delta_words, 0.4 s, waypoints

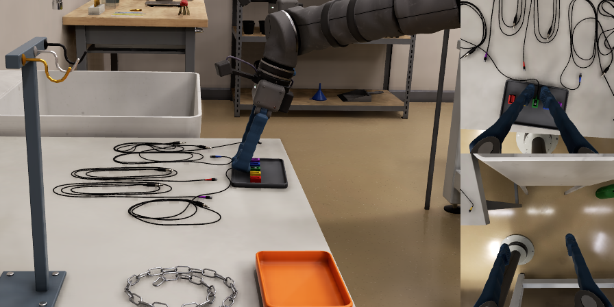R 127 282 1666, 0 100 0, -21 0 98, 124. L 30 386 1223, -31 95 0, 0 0 100, 13. Camera 1231, 1 29 96, 100 -2 0

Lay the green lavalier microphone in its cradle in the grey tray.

R right 0 L right 4 up 26 tipleft 9
